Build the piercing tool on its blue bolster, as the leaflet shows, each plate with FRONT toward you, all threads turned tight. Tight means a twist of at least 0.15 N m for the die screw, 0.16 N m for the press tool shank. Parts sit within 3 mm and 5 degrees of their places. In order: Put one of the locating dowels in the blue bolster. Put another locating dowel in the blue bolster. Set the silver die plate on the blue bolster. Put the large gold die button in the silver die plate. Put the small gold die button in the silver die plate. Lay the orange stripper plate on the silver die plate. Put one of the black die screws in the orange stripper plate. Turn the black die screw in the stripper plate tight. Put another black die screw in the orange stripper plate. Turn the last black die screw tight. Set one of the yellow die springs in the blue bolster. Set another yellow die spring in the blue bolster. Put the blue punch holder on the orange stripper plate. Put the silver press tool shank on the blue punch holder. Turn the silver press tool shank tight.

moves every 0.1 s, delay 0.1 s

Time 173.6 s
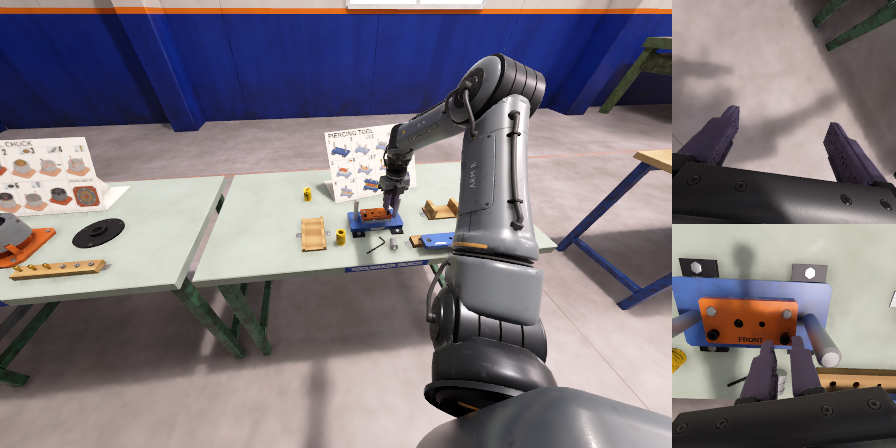C543 R550633416500600500590500544019e561524347 L412693231485594530560484578094e452630142 E427543

R500500500500449500500
R500499500500450501500
R500500500500450500500
R500500500500450500500
R500500500500450500500
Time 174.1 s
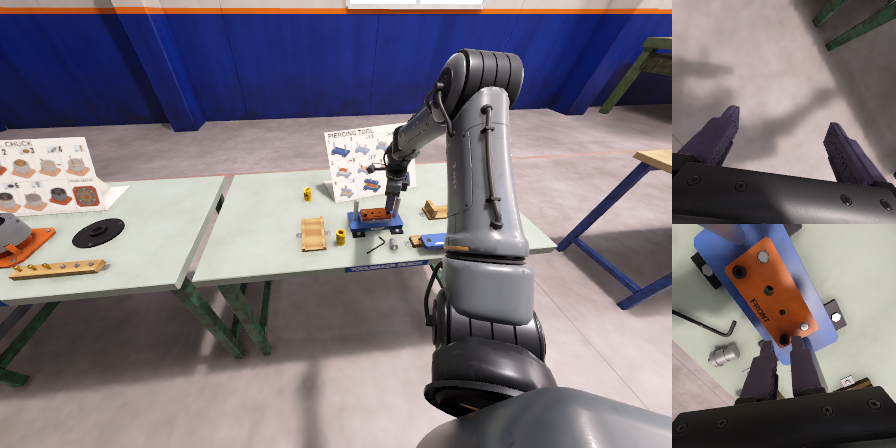C543 R550633416500600500505500600019e550521346 L412693231485594530560484578094e452630142 E427543

R500500500500449500500
R500500500500449500500
R500500500500450500500
R500500500500450500500
R500500500499450500500
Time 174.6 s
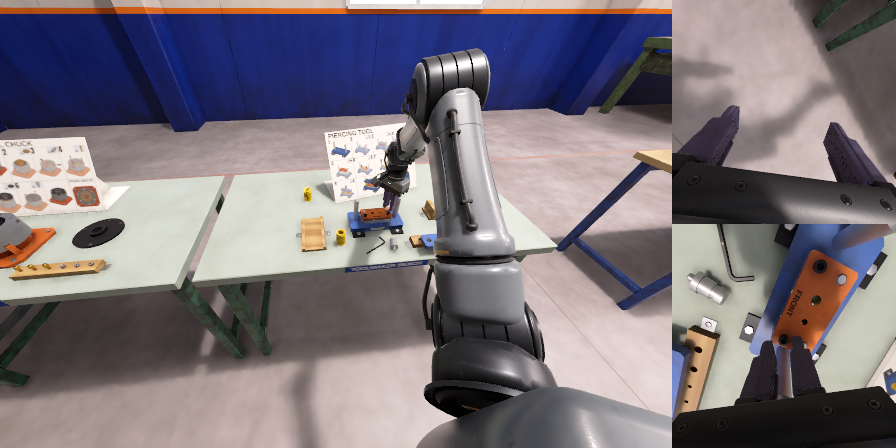C543 R550633416500600500420500559019e540522347 L412693231485594530560484578094e452630142 E427543

R500501500499453500500
R500508500500471500500
R500515500
R500515499500499500500
R500511500
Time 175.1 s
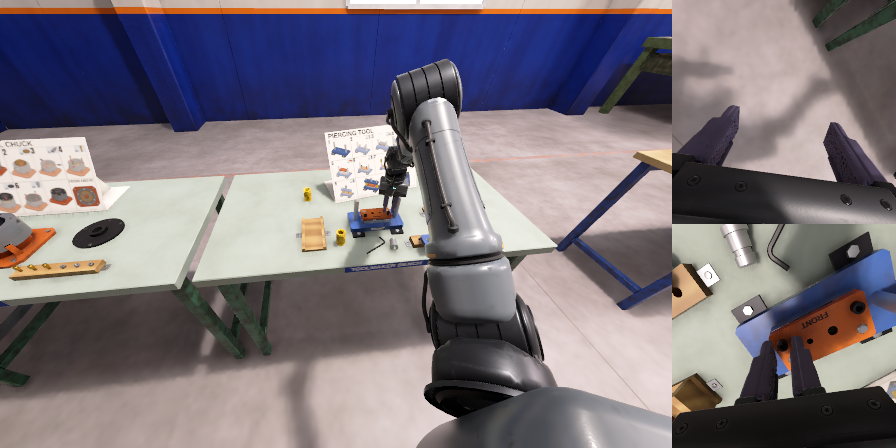C543 R550638416500600500402500518019e535525349 L412693231485594530560484578094e452630142 E427543

R500506500
hold
hold
R500500500500500500481
hold
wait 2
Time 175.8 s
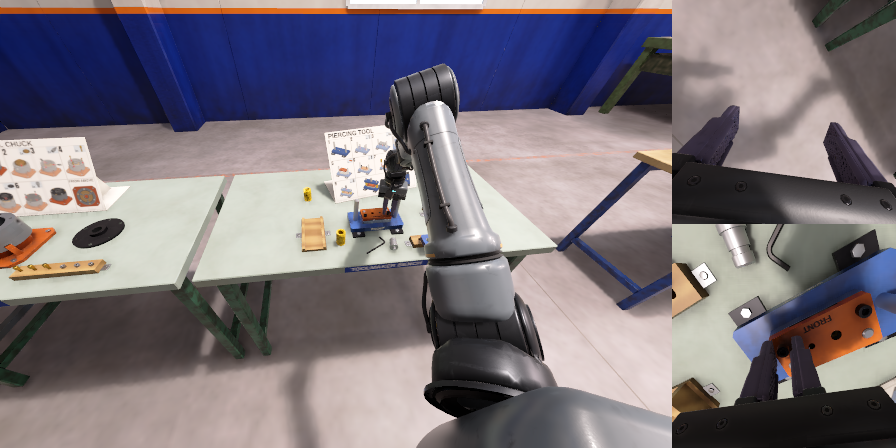C543 R550640416500600500402500518019e535527350 L412693231485594530560484578094e452630142 E427543

hold
hold
R499500500500504501500
R499500500500523501500
R499500500500542500500
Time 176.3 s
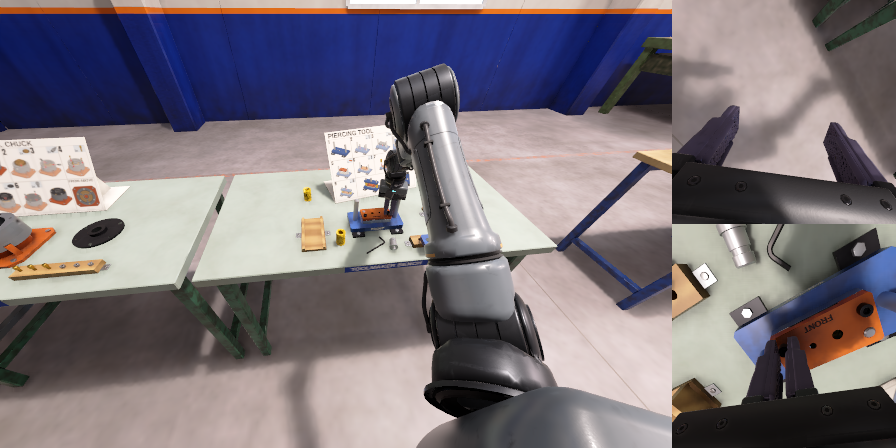C543 R550640416500600500402500521011e536527350 L412693231485594530560484578094e452630142 E427543

R499500500500550500500
R499500500500552501500
R499500500500553501500
R499500500500553500500
R499500500500553500500
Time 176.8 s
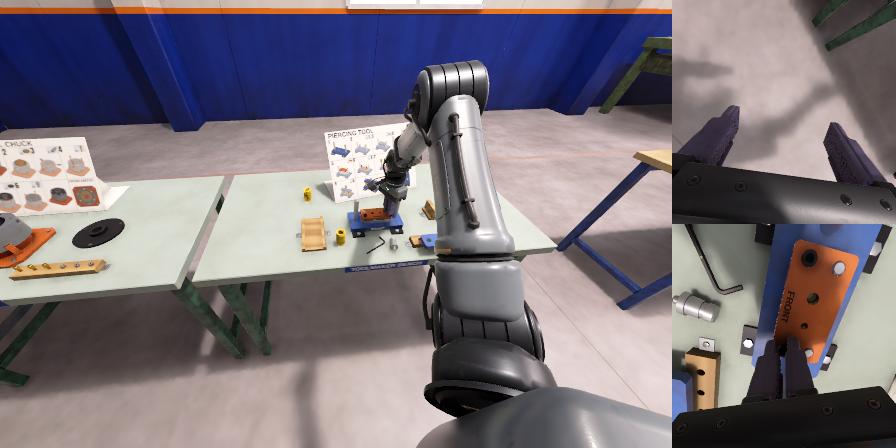C543 R550640416500600500467500594011e547524349 L412693231485594530560484578094e452630142 E427543

R499500500500552500500
R500500499500552500500
R500500499501552500500e516501499
R499500499500553500500
R499500499500553501500
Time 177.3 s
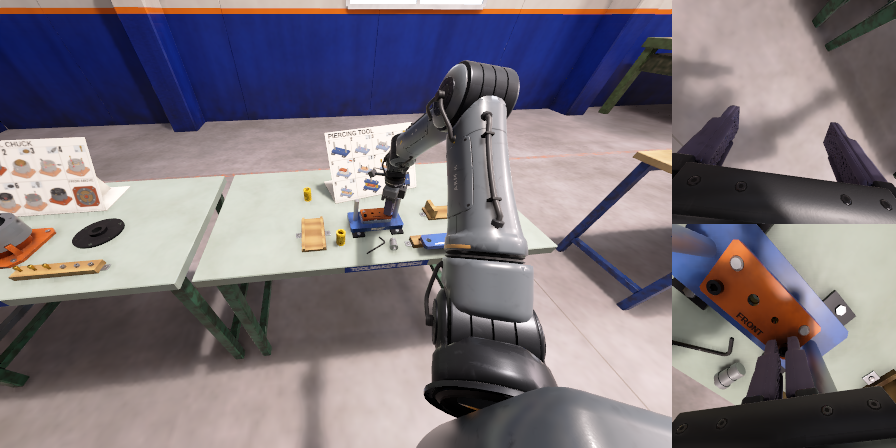C543 R550640416500600500553499584011e555525349 L412693231485594530560484578094e452630142 E427543

R499500499500552501500
R499500498500552501500
R499500498499552500500
R499500498499552501500
R499500498500552501500
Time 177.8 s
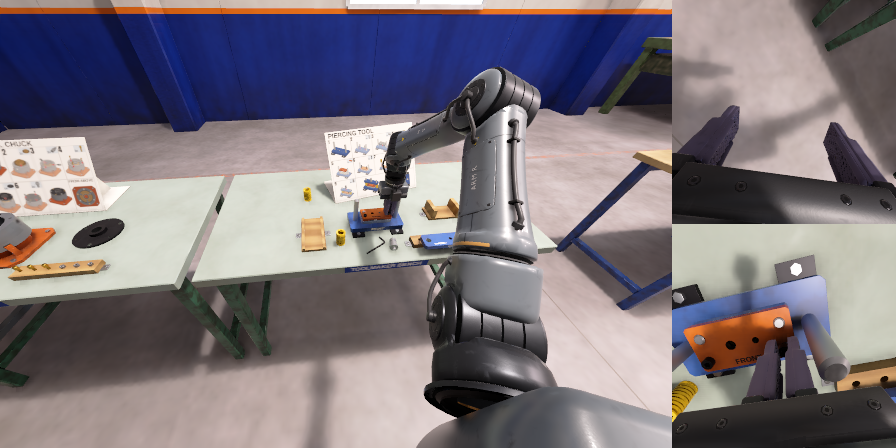C543 R550640417501600501600499499011e565529350 L412693231485594530560484578094e452630142 E427543

R498500498499552501500
R498500498499553501500
R498500498499553501500
R498500499499552501500
R498500499500552501500
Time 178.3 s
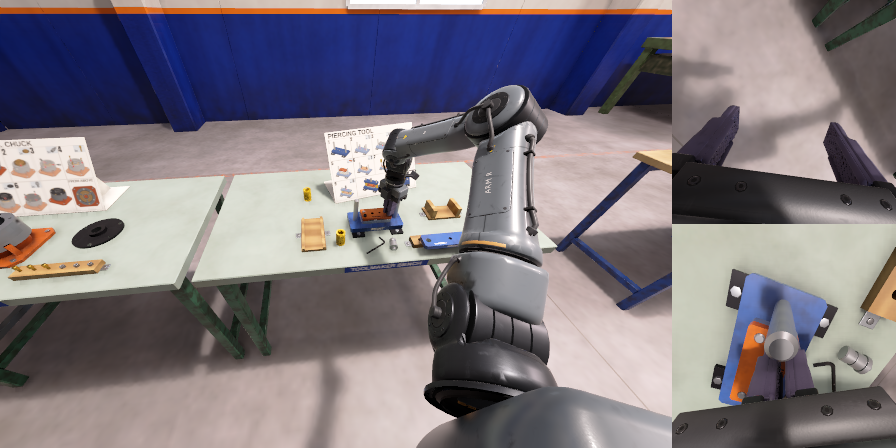C543 R550640416500600500544500410011e575537351 L412693231485594530560484578094e452630142 E427543

R498500499500552501500
R498500499499552501500e508511502
R498500499500552501500
R498500499500552501500
R498500500500552501500
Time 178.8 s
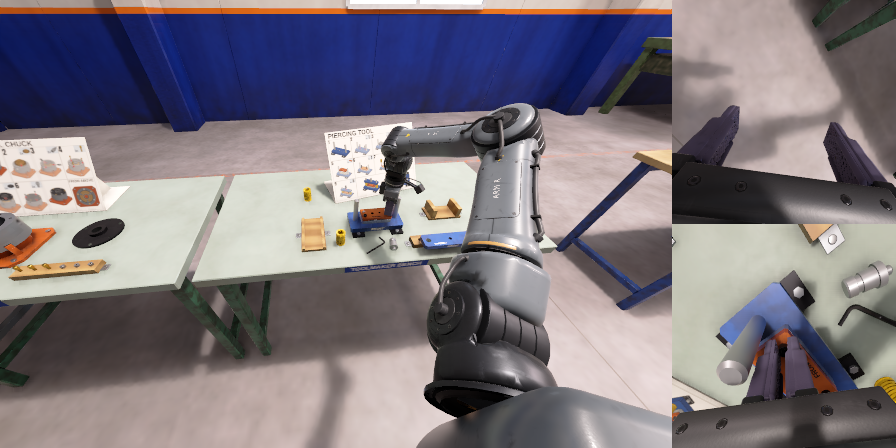C543 R550640416500600500456501410011e579542352 L412693231485594530560484578094e452630142 E427543

R498500500500553501500
R498500500500553501500
R498500500500552501500
R498500500500552501500
R498500500500549501500
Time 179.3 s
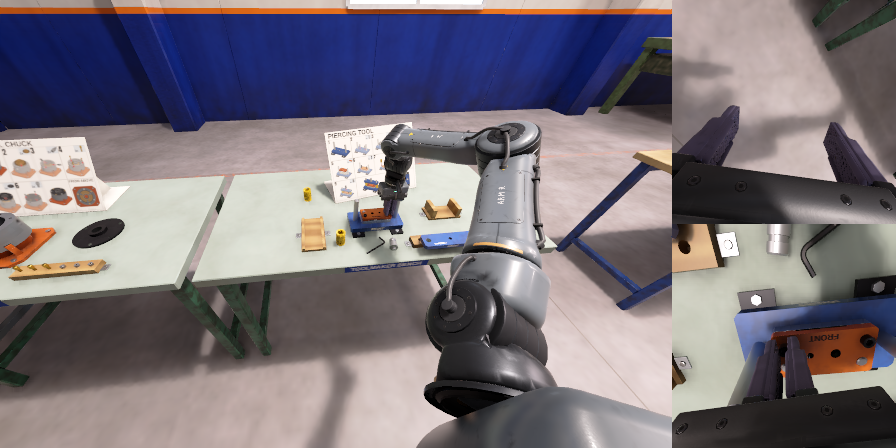C543 R550640416501600500401501490011e583549353 L412693231485594530560484578094e452630142 E427543

R499500500500530501500
hold
R499500500500501500500
hold
hold
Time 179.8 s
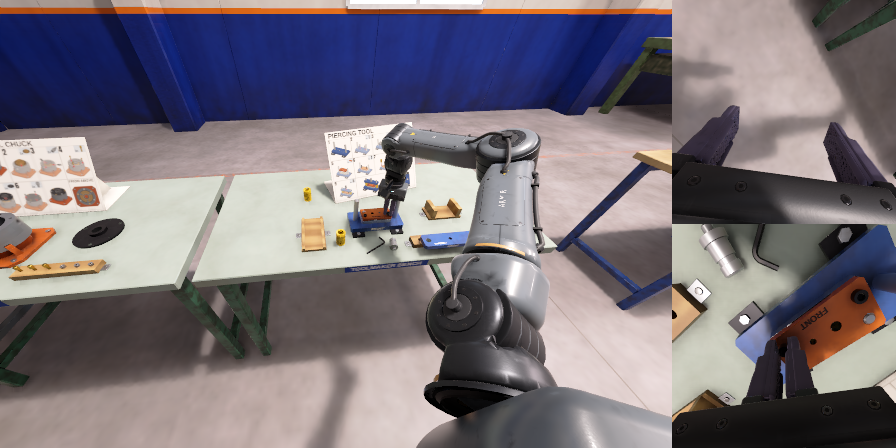C543 R550640416500600500407500536011e584552353 L412693231485594530560484578094e452630142 E427543

R499500500500500501510
R499500500500500501509
R499500500500499500500
hold
hold
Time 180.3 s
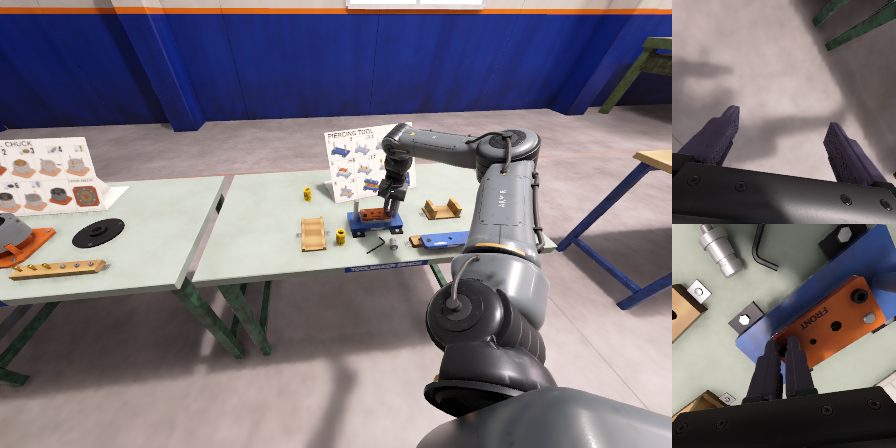C543 R550640416500600500407500536017e584552353 L412693231485594530560484578094e452630142 E427543

hold
R501500500500496500500
R500500500500478500500
R499500500500459500500
R499500500500451500500
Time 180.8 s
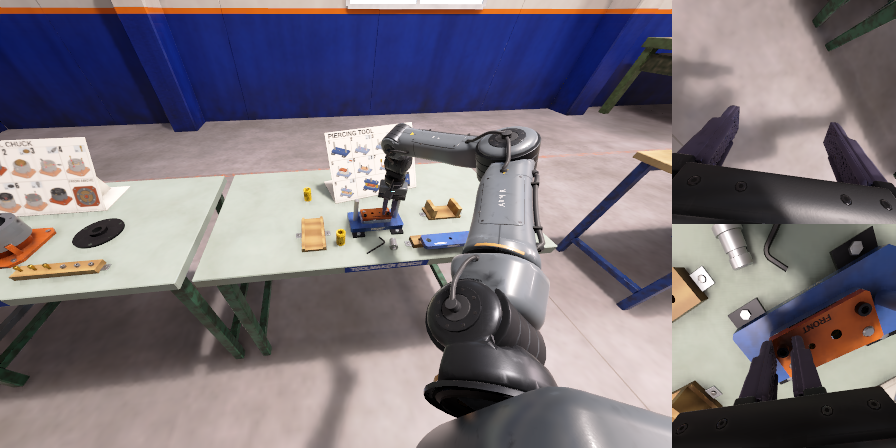C543 R550640416500600500401500513020e584551353 L412693231485594530560484578094e452630142 E427543

R500500500500449500500
R500500500500449500500
R500500501500449500500
R500500500500449500500
R500500500500449500500e491485498
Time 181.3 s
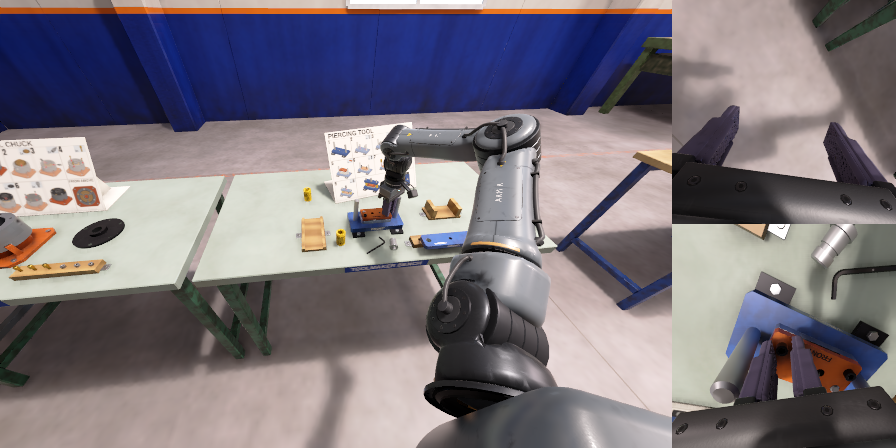C543 R550640416500600500441500419020e580545353 L412693231485594530560484578094e452630142 E427543

R500500500500449500500
R500499500500449500500
R500499500500449500500
R500500500500449500500
R500500500500449500500
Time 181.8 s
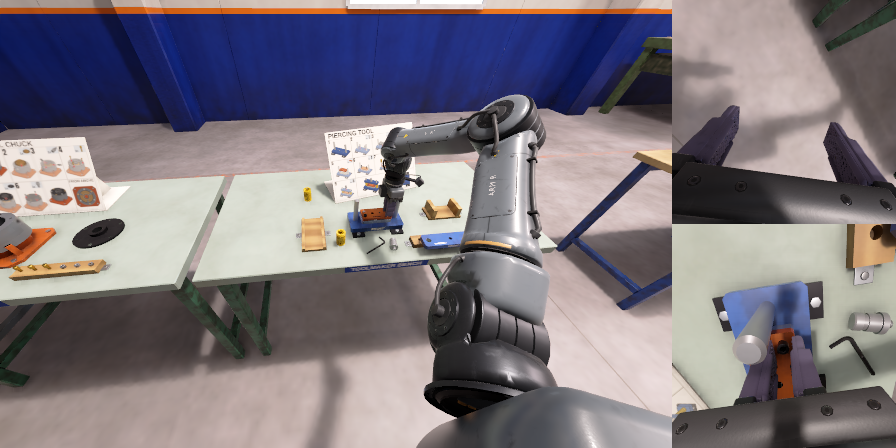C543 R550640416500600500526500403020e576538352 L412693231485594530560484578094e452630142 E427543

R500500500500449500500
R500500500500449500500
R500500500500450501500
R500500500500450501500
R500500500500449500500
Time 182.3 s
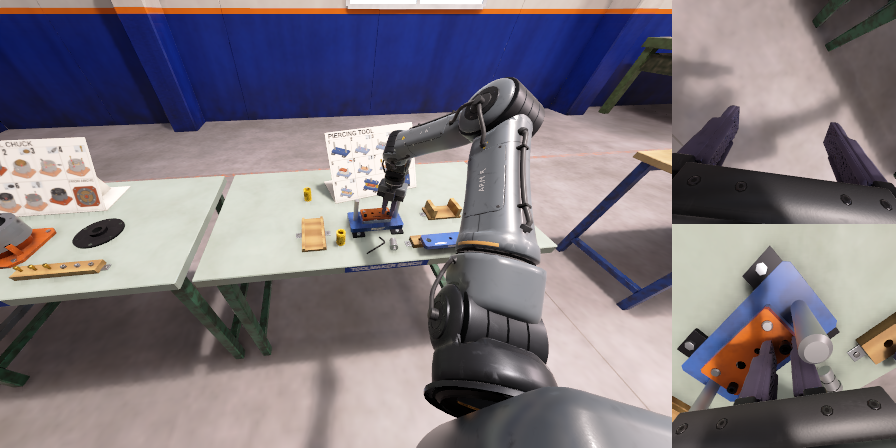C543 R550640416500600500594500467020e569532351 L412693231485594530560484578094e452630142 E427543

R500500500501449500500
R500500500500449500500
R500500500500449500500e480491498
R500500500500450500500
R500499500500450500500
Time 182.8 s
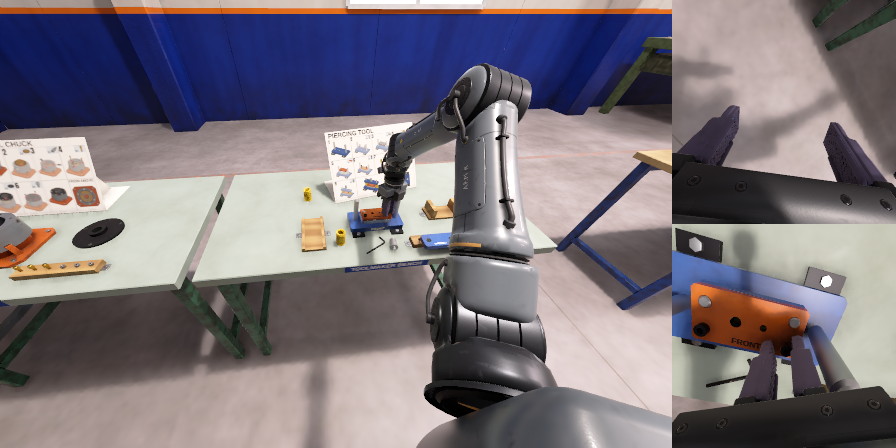C543 R550640416500600500579500561020e560526349 L412693231485594530560484578094e452630142 E427543

R500500500500449501500
R500500501500449501500
R500500500500450500500
R500500500500449500500
R500500500500449500500
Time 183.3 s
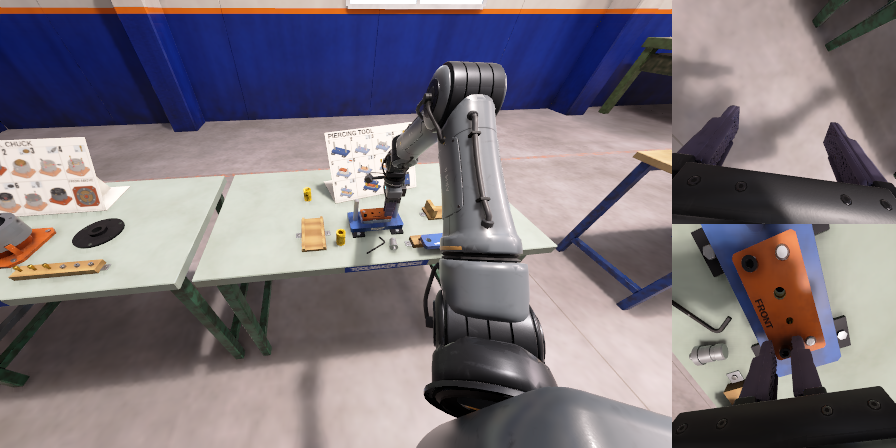C543 R549640416500600500484500599020e548524349 L412693231485594530560484578094e452630142 E427543

R500500500500449500500
R500500500500450500500
R501500500500450500500
R501500500500453500500
R501500501500471500500
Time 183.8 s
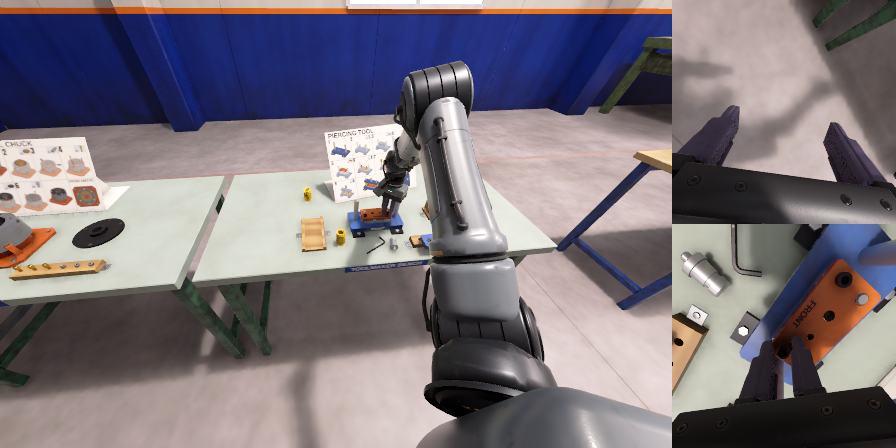C543 R550640416500600500414500551020e539525349 L412693231485594530560484578094e452630142 E427543

R500500501500490500500
R500500500
R500500499500501500480
hold
hold
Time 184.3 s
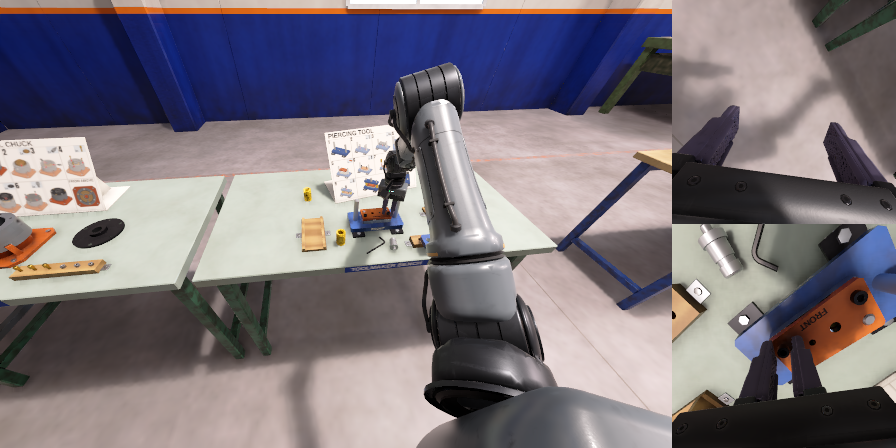C543 R550640416500600500407500536020e537526350 L412693231485594530560484578094e452630142 E427543

hold
hold
hold
R499500501500503501500
R499500501500521501500
R499500501500541500500
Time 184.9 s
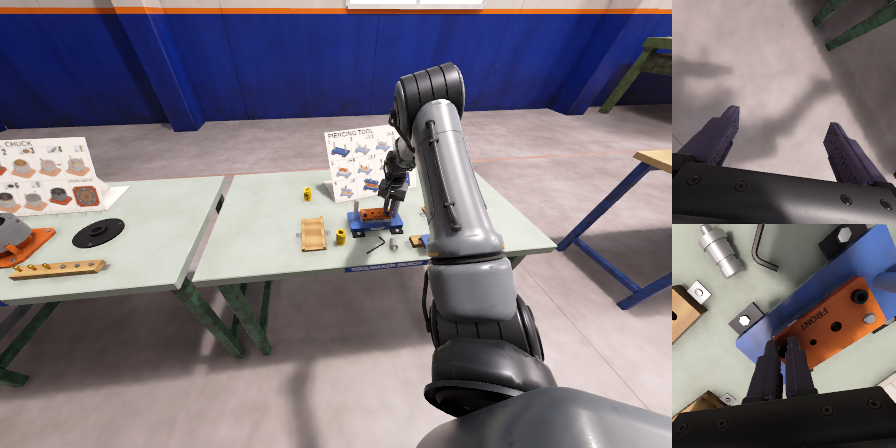C543 R550640416500600500409500542011e539526350 L412693231485594530560484578094e452630142 E427543

R499500501500550500500
R499500500500552500500
R500500500500552500500
R500500500500551501500
R500500500500551500500
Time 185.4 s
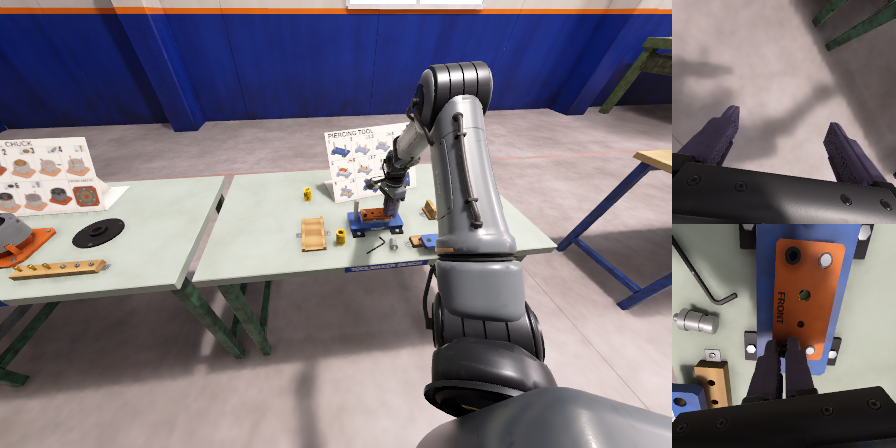C543 R550640416500600500481500598011e549524349 L412693231485594530560484578094e452630142 E427543

R500500499500551500500
R500500499500551500500
R500500499500551500500
R500500498500551500500
R500500498500550500500
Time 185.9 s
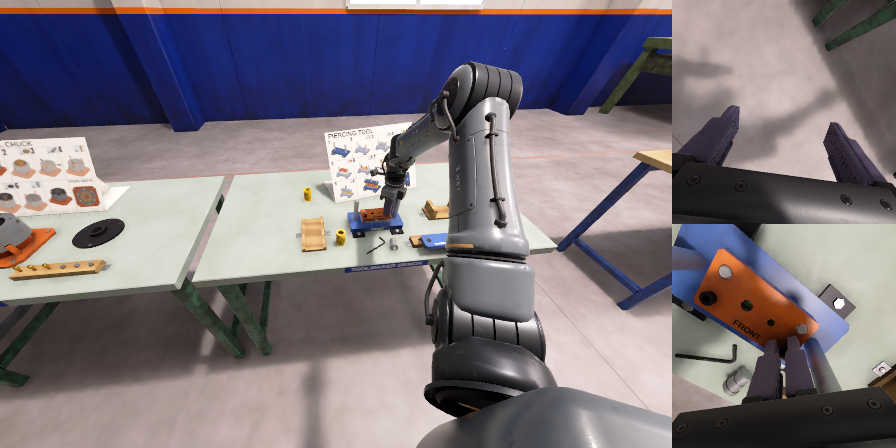C543 R550640417500600500564500577011e557526349 L412693231485594530560484578094e452630142 E427543

R499500498500550500500
R499500498499551501500
R499500498499551501500
R499500498500551501500
R498500498500551501500
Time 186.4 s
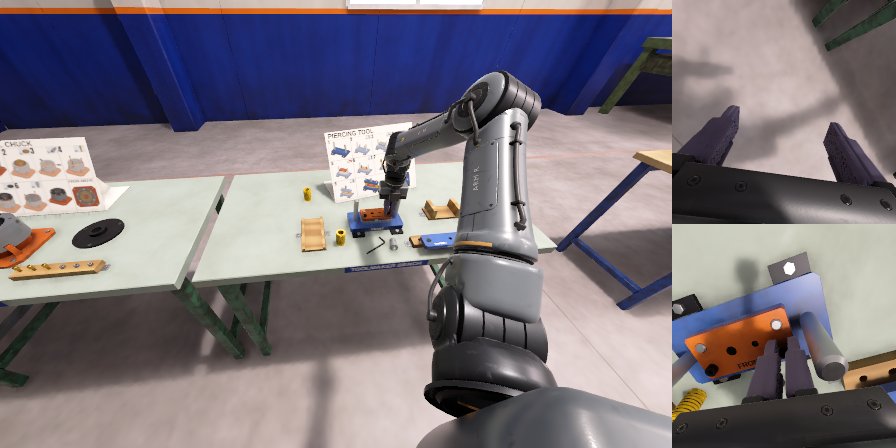C543 R550640417500600500599500490011e566530350 L412693231485594530560484578094e452630142 E427543

R498500498499551501500
R498500498499551501500
R497500498499550501500
R497500498499550501500
R497500498500550501500e508510502
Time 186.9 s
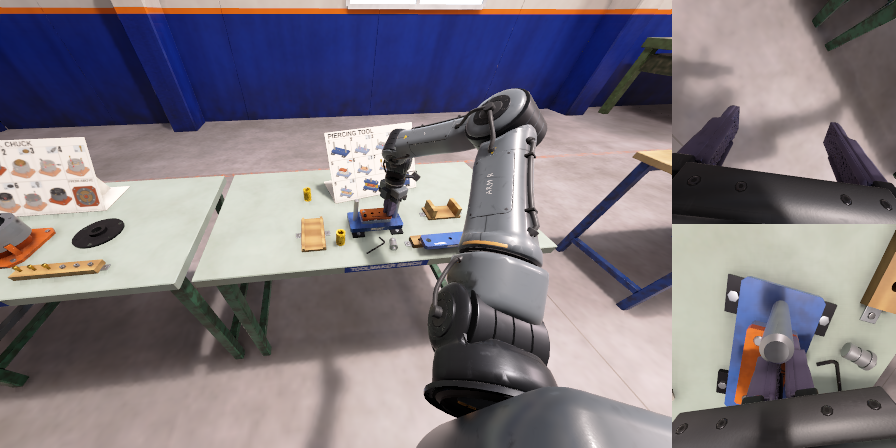C543 R550640416501600500538500407011e576538352 L412693231485594530560484578094e452630142 E427543

R497500499500551501500
R497500499500551501500
R497500499500551501500
R497500500500551501500
R497500500500550501500
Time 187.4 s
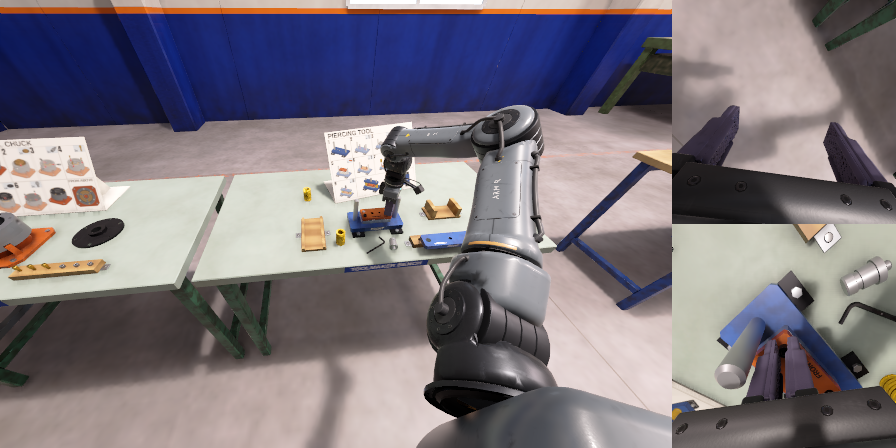C543 R550640416501600500452501412011e579543352 L412693231485594530560484578094e452630142 E427543

R497500500500550501500
R497500500500551501500
R498500501501551501500
R498500501501550501500
R498500501501547501500
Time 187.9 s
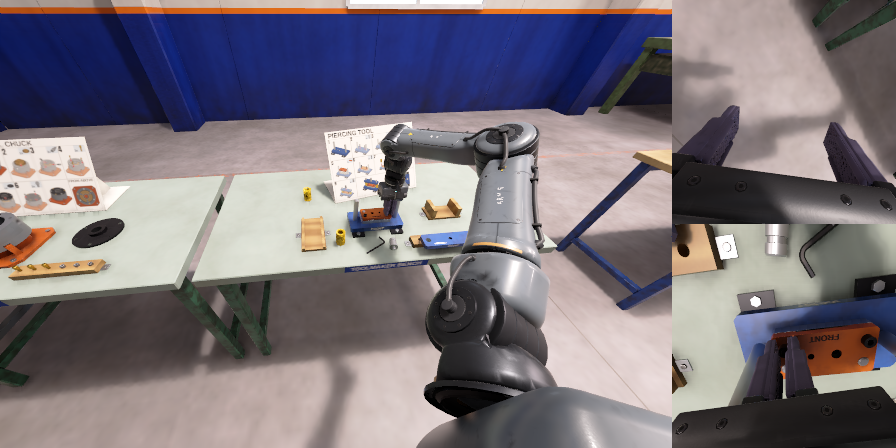C543 R550640416501600500400501491011e583550353 L412693231485594530560484578094e452630142 E427543

R498500501500529501500
R499500501500510501500
hold
hold
R499500501501499500510
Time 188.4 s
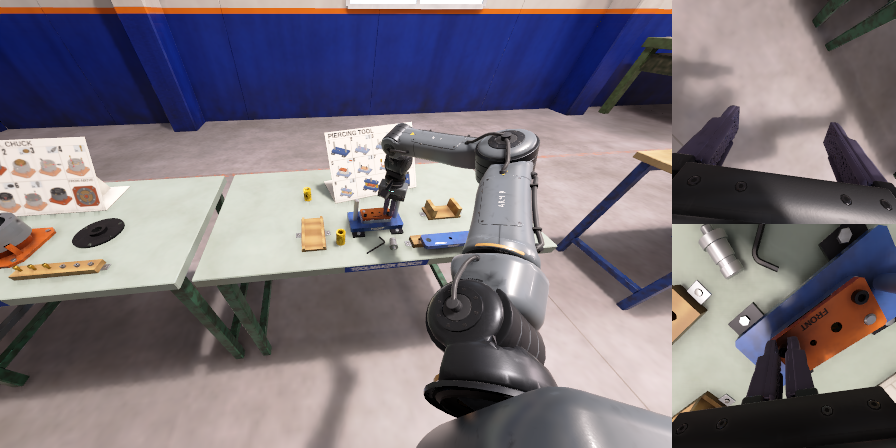C543 R550640416500600500407500536011e584552354 L412693231485594530560484578094e452630142 E427543

R499500501501500500509
hold
hold
R500500500500496500500
R500500500500478500500
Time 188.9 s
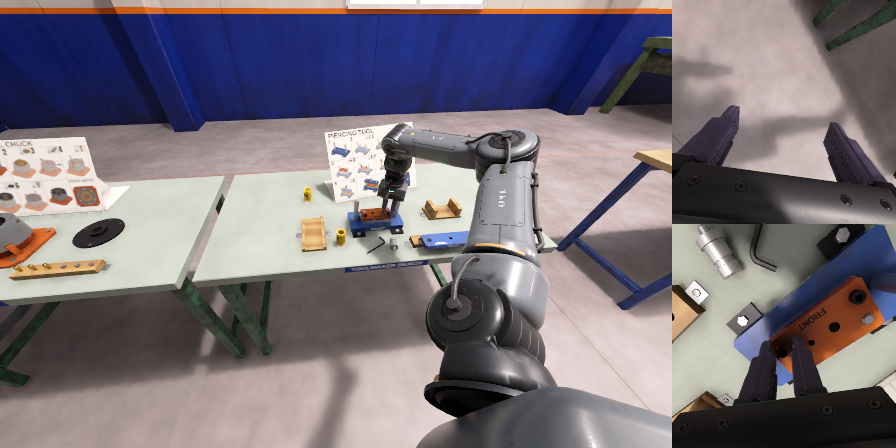C543 R550640416500600500407500536021e584552354 L412693231485594530560484578094e452630142 E427543

R500500500500458500500
R500500500500450500500
R500500500500449500500
R499500500500449500500
R500500500500450500500
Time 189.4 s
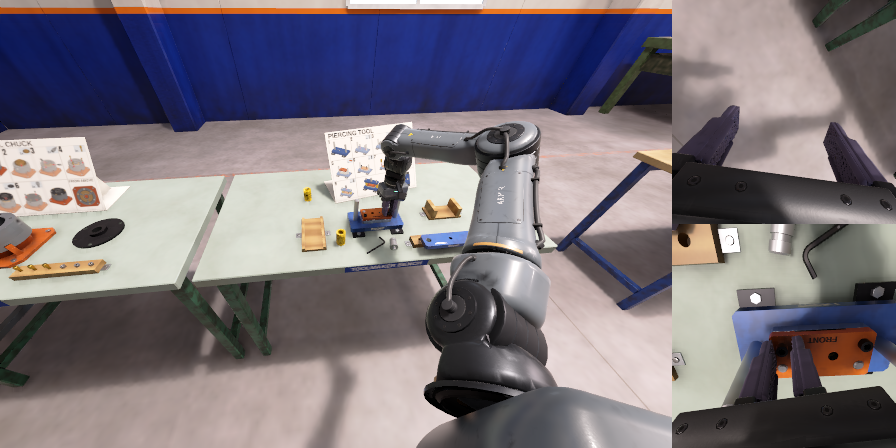C543 R550641416500600500406500465020e582548353 L412693231485594530560484578094e452630142 E427543

R500500500500449500500
R500500500500449500500
R500500500500449500500
R500500500500449500500
R500500500500449500500e489484497
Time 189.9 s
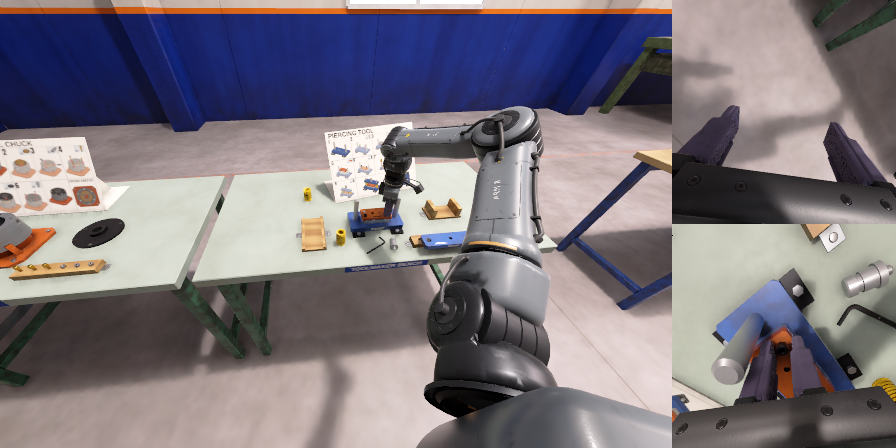C543 R550641416500600500487500401020e578541352 L412693231485594530560484578094e452630142 E427543

R500500500500449500500
R500500500500449500500
R500499500500450500500
R500500500500450500500
R500500500500449501500
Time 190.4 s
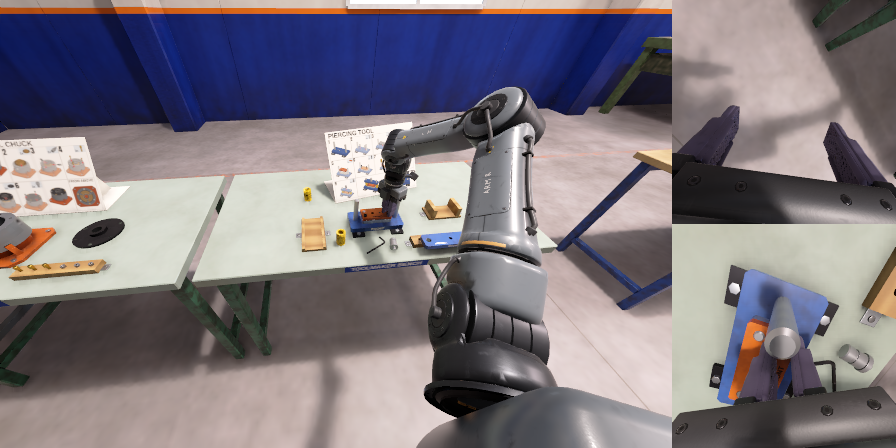C543 R550641416500600500568499427020e572535351 L412693231485594530560484578094e452630142 E427543

R500500500500449501500
R500499500501449500500
R500500500501449500500
R500500500500449500500
R500500500500449500500
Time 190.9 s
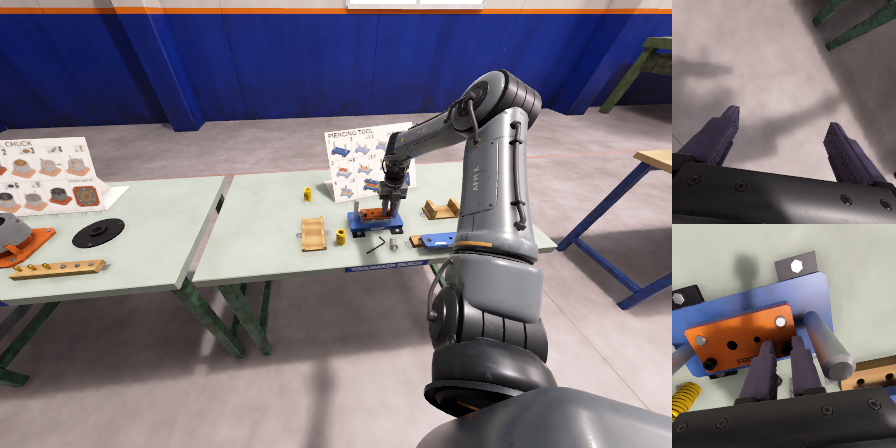C543 R550641416500600500597500526020e563528350 L412693231485594530560484578094e452630142 E427543

R500500500500450500500
R500500500500450500500
R500500500500449500500
R500500500500449500500
R500500501500450500500
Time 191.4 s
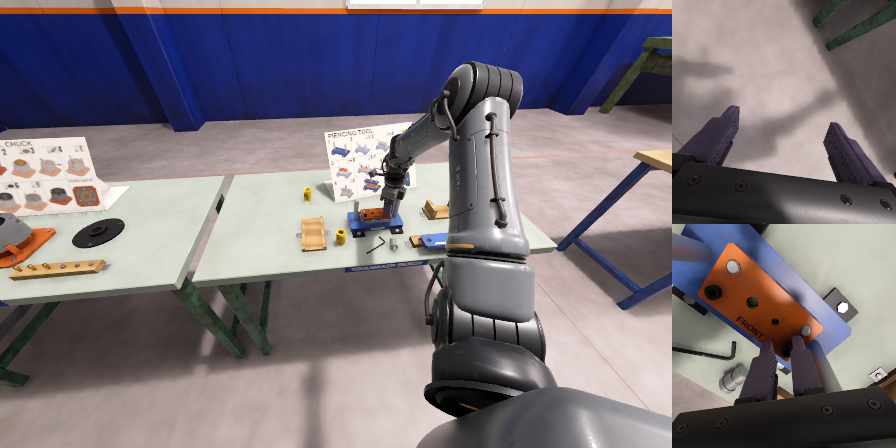C543 R549641416500600500541500591020e555525349 L412693231485594530560484578094e452630142 E427543

R500500500500449500500
R500499500500449500500
R500500500500450500500
R500500500499450500500
R501500500499449500500
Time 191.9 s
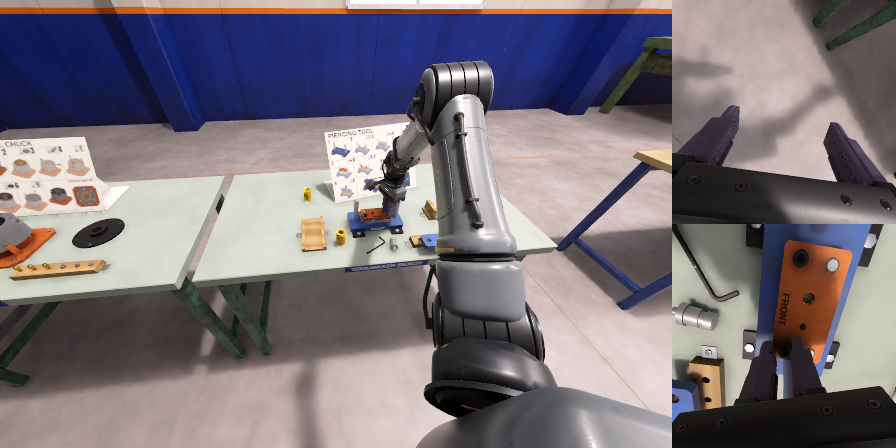C543 R549641416500600500447500585020e544525349 L412693231485594530560484578094e452630142 E427543

R501500500500453501500
R500500500500471501500
hold
hold
R500500500500501500480
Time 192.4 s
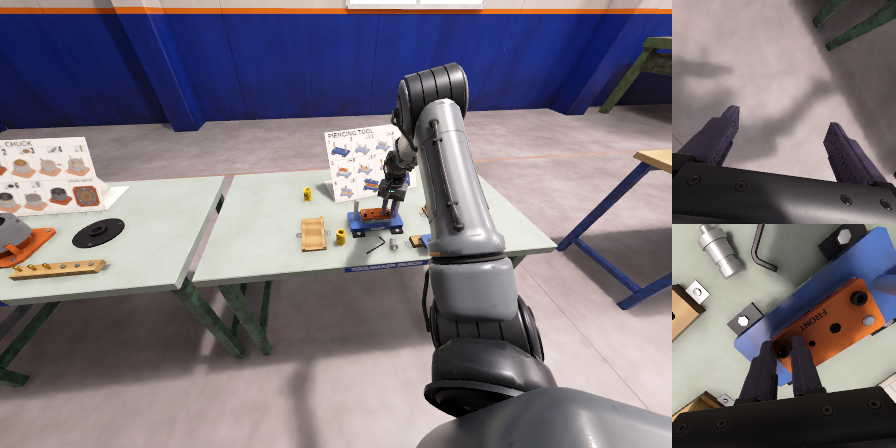C543 R550640416500600500406500535020e538526350 L412693231485594530560484578094e452630142 E427543

hold
R500500500500500500500
hold
hold
hold
R499500501500504500500
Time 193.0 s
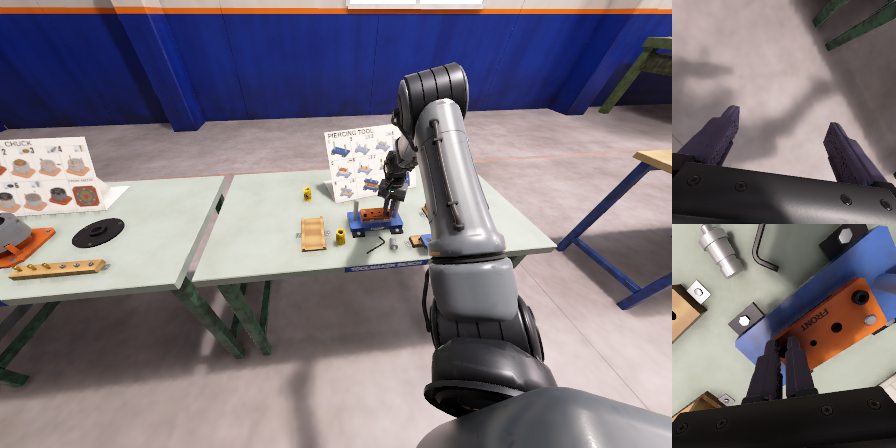C543 R550640416500600500407500536011e538526350 L412693231485594530560484578094e452630142 E427543

R499500501500522500500
R499500501501541500500
R499500501501549500500
R499500501500551500500
R500500500500552501500
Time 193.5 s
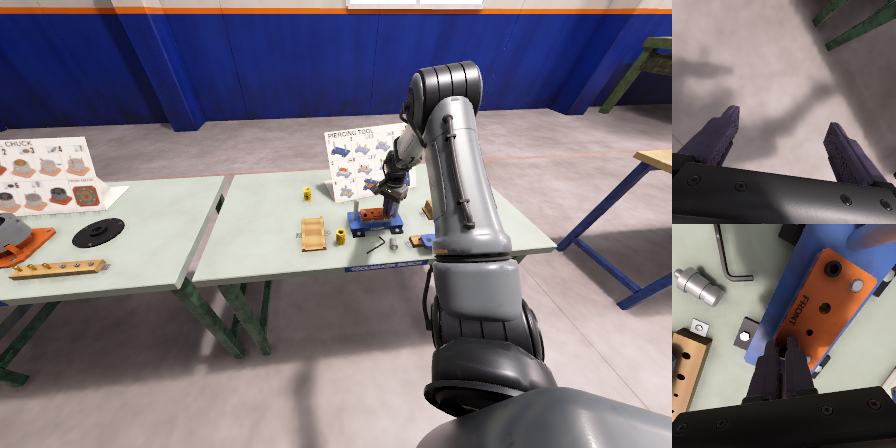C543 R550640416500600500436500577011e543525349 L412693231485594530560484578094e452630142 E427543

R500500500501551501500
R500500500500551500500
R500500499500551500500
R500500499500551500500
R500500499500551500500
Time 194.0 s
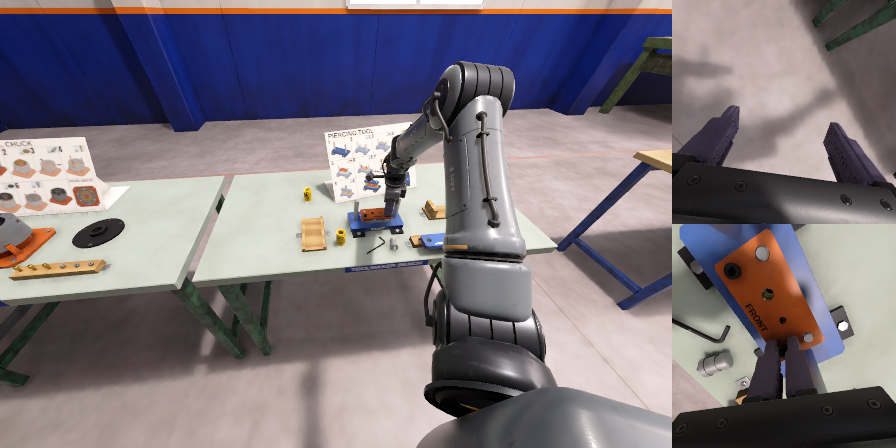C543 R550641416500600501530499596011e554525349 L412693231485594530560484578094e452630142 E427543

R500500498500551501500
R500501498499551501500
R499501498499550500500
R499501498499551500500e513507501
R499501498500551501500
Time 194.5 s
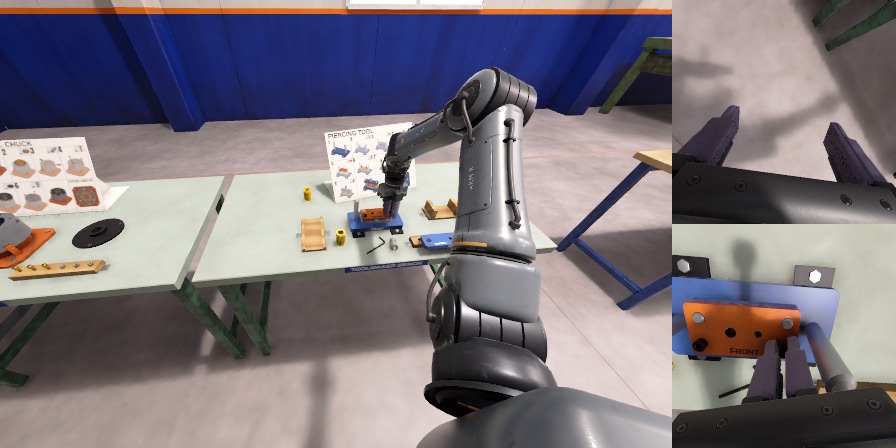C543 R550641417501600501596499528011e564528350 L412693231485594530560484578094e452630142 E427543

R499501497500550501500
R498501497499550501500
R498501498499551501500
R498501498499551501500
R497501498499551501500
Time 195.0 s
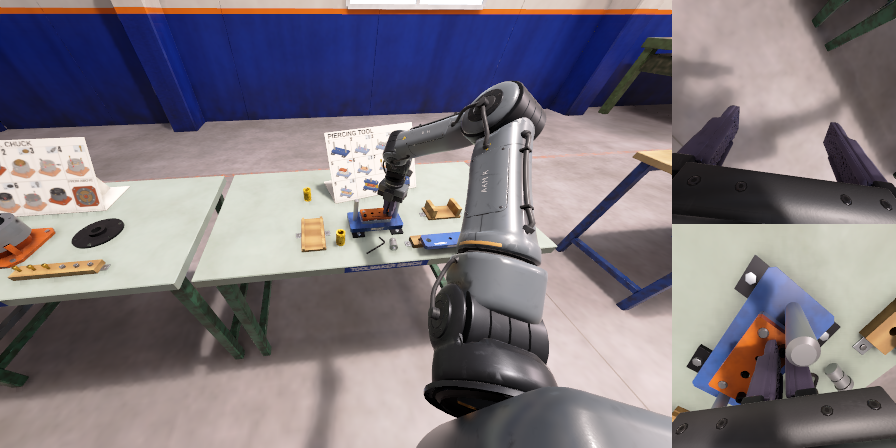C543 R550641417501600501577500436011e571534351 L412693231485594530560484578094e452630142 E427543

R497501498500551501500
R497501498500551501500
R497501499500550501500
R497501499500550502500
R497501499500551502500
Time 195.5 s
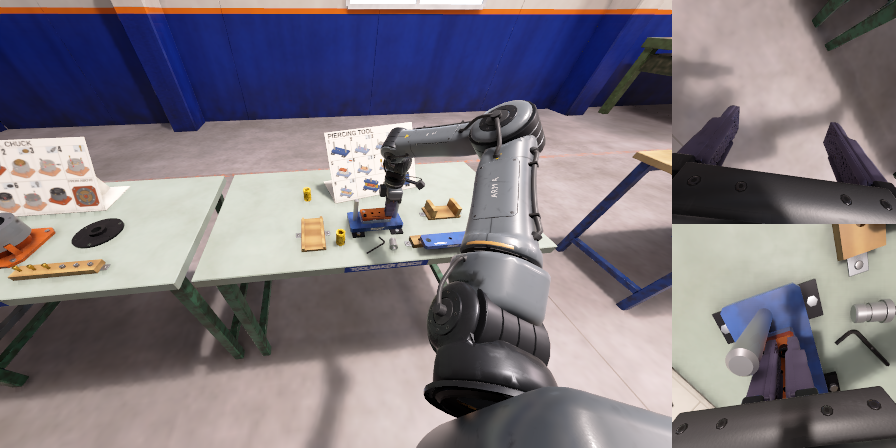C543 R550641416501600500490501401011e578541352 L412693231485594530560484578094e452630142 E427543

R497501500500551501500
R497501500500550501500
R497501500500550501500
R497501500500551501500
R498501501500551501500e503505500
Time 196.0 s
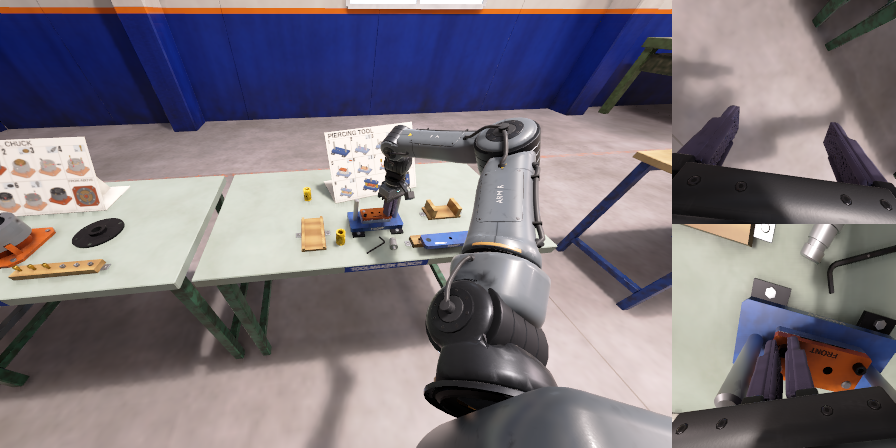C543 R550641416501600500407501462011e582549353 L412693231485594530560484578094e452630142 E427543

R498501501500551501500e500500500
R498501501500547501500
R498501501501529501500
hold
R499501501500501500500
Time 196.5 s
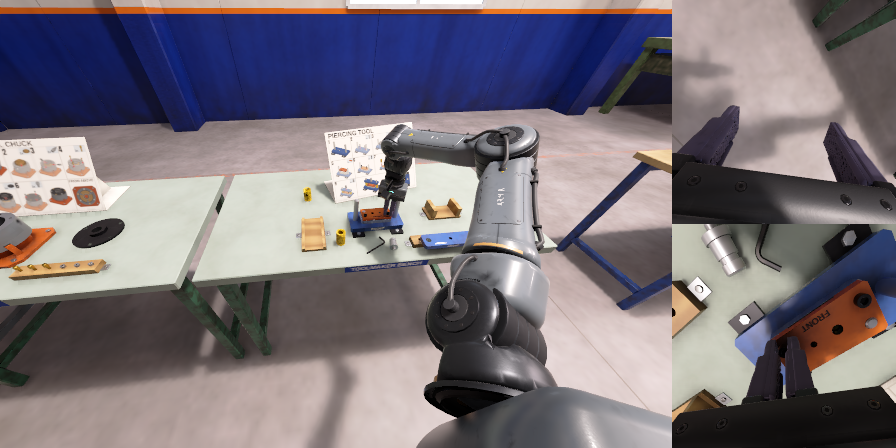C543 R550641416500600500406500535011e583551353 L412693231485594530560484578094e452630142 E427543

hold
hold
R499501501501499500510
R499501501501499500509
hold
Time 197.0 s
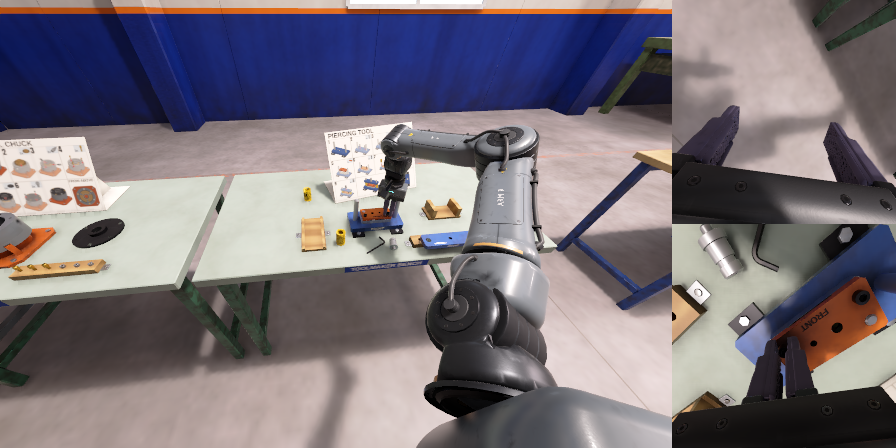C543 R550641416501600500407501536011e583551353 L412693231485594530560484578094e452630142 E427543

R499501501500500501500
hold
R500500500
R500500500500496500500
R500500500500478500500
